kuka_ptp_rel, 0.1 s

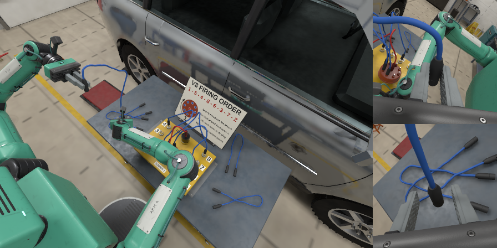R joints 96 -8 -105 93 46 -42 -100, 511 320 183, 40 67 -63, 78 -61 -15, 45. L joints 114 86 -80 114 -21 66 -25, 426 302 534, 15 -95 -27, -91 -24 34, 15. Torso joints 700. Base. Camera 305 -279 1023, 43 30 -85, 64 -76 6

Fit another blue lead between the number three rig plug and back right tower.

R: PTP_REL {A1 0.03, A2 -0.07, A3 -0.02, A4 -0.11, A5 0.21, A6 0.07, A7 -0.12}
L: GRIP(0.0)
